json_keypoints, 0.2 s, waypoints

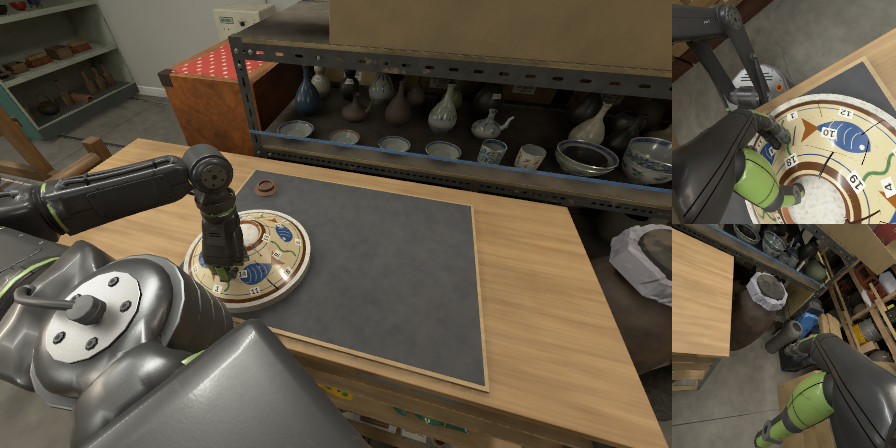R 332 -353 363, 0 0 -100, 100 0 0, 96, tips 15 -12 123, 21 106 124, 4 106 125, -13 107 122, -28 104 102. L 189 490 100, 36 29 -88, 69 56 47, 53, tips 15 -13 124, 24 -80 125, 6 -81 125, -10 -41 61, -22 -39 56. Base. Head 46 46. Camera 76 58 592, 49 50 -72, 71 -70 0
{"right": {"points": [331.6, -353.0, 483.3, 273.6, -352.9, 363.3, 389.6, -352.9, 363.3], "thumb": [15.0, -12.1, 123.1], "index": [21.1, 105.7, 124.2], "middle": [4.0, 106.3, 125.3], "ring": [-12.5, 106.7, 121.6], "little": [-28.1, 104.4, 102.2]}, "left": {"points": [145.1, 455.0, 205.9, 213.7, 510.5, 116.8, 163.7, 470.2, 82.9], "thumb": [15.0, -13.1, 124.1], "index": [24.1, -80.5, 125.2], "middle": [6.1, -81.1, 124.9], "ring": [-9.8, -40.6, 61.5], "little": [-21.5, -39.1, 55.7]}, "base": [0.0, 0.0, 0.000], "head": [0.795, 0.800]}

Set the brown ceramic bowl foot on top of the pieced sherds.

{"right": {"points": [331.7, -353.0, 483.3, 273.5, -352.9, 363.4, 389.5, -352.9, 363.2]}, "left": {"points": [143.1, 453.1, 209.0, 211.8, 508.7, 120.1, 161.4, 468.0, 85.8], "thumb": [15.1, -13.0, 124.1], "index": [24.0, -80.7, 125.2], "middle": [6.0, -81.4, 124.9], "ring": [-9.8, -40.6, 63.1], "little": [-21.3, -39.1, 57.3]}, "base": [0.1, 0.0, 0.000], "head": [0.793, 0.800]}
